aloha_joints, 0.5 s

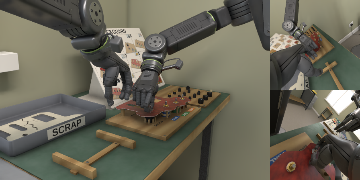R joints 78 16 -109 77 128 -52 -84, 433 42 30, -4 5 -100, -57 82 6, 6, tips 14 26 90, 15 52 90, 5 36 61, -8 34 54, -18 33 49. L joints 81 73 -103 129 82 -39 -14, 384 178 108, 0 0 -100, -38 92 0, 40, tips 13 -13 104, 20 -66 105, 6 -65 105, -8 -34 56, -18 -33 50. Torso joints 798. Base. Camera -68 461 273, 78 -57 -26, -59 -81 1
[1.406, 1.268, -1.797, 2.246, 1.439, -0.673, -0.247, 0.49, 0.013, -0.013, 0.104, 0.020, -0.066, 0.105, 0.006, -0.065, 0.105, -0.008, -0.034, 0.056, -0.018, -0.033, 0.050, 1.366, 0.274, -1.909, 1.351, 2.233, -0.913, -1.462, 0.07, 0.014, 0.026, 0.090, 0.015, 0.052, 0.090, 0.005, 0.036, 0.061, -0.008, 0.034, 0.054, -0.018, 0.033, 0.049, 0.798, 0.000, 0.000, 0.000]

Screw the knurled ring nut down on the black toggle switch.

[1.391, 1.267, -1.781, 2.241, 1.440, -0.677, -0.250, 0.49, 0.013, -0.013, 0.104, 0.020, -0.065, 0.105, 0.005, -0.066, 0.105, -0.009, -0.034, 0.056, -0.017, -0.033, 0.050, 1.693, 0.240, -2.412, 1.720, 2.109, -0.037, -0.537, 0.07, 0.014, 0.026, 0.090, 0.015, 0.053, 0.090, 0.005, 0.036, 0.060, -0.008, 0.034, 0.054, -0.018, 0.033, 0.049, 0.798, 0.000, 0.000, 0.000]
